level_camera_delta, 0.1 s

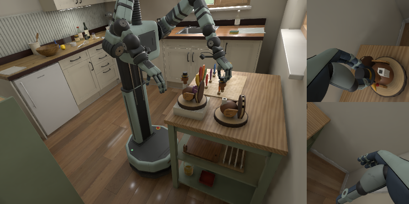R -30 345 649, 0 100 0, 73 0 -68, 81, tips 13 -10 103, 18 89 104, 3 90 105, -11 90 102. L 337 452 858, 0 100 0, -52 0 86, 22, tips 12 -19 105, 19 -53 105, 6 -54 105, -8 -36 47. Base. Camera 699, -6 55 83, 99 11 0

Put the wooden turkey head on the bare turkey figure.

R500500500500500500500 L502502496500483499485t501487497i499506498m500507497r500500500 B500500500
